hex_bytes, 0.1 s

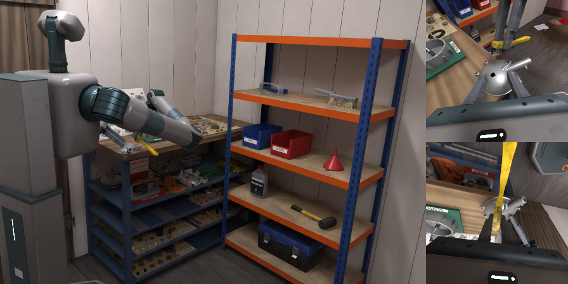R -383 515 1851, -43 86 28, -63 -7 -77, 21. L -465 564 1867, 76 64 11, 15 0 -99, 58. Base. Camera 1470, 1 28 96, 100 -4 0

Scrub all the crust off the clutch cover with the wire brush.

7D381788A82A826840FF58008008008008008008CE800800800
